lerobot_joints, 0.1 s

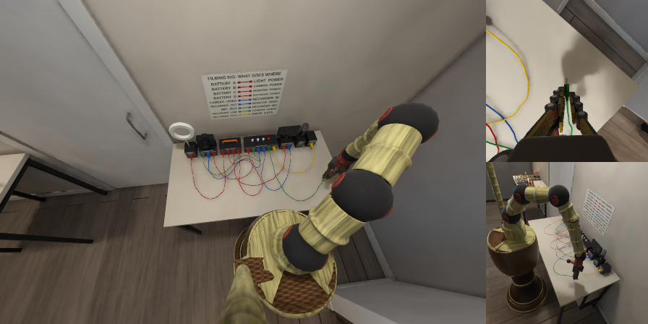R joints 47 36 31 91 -2 20 4, 406 -409 87, 1 -2 -100, -76 -65 1, 10. Torso joints 378. Base. Head -6 61. Camera 42 177 1052, 48 -5 -88, -11 -99 0
{"j1.pos": 47.1, "j2.pos": 36.2, "j3.pos": 31.4, "j4.pos": 90.9, "j5.pos": -1.7, "j6.pos": 19.9, "j7.pos": 3.8, "grip.pos": 7, "t1.pos": 377.9, "forward.pos": 0.0, "left.pos": 0.0, "turn_left.pos": 0.0, "pan.pos": -6.2, "tilt.pos": 61.0}

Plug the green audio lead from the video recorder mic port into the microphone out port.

{"j1.pos": 42.3, "j2.pos": 38.3, "j3.pos": 30.2, "j4.pos": 87.8, "j5.pos": -0.2, "j6.pos": 21.9, "j7.pos": -5.8, "grip.pos": 0, "t1.pos": 377.9, "forward.pos": 0.0, "left.pos": 0.0, "turn_left.pos": 0.0, "pan.pos": -6.3, "tilt.pos": 61.0}
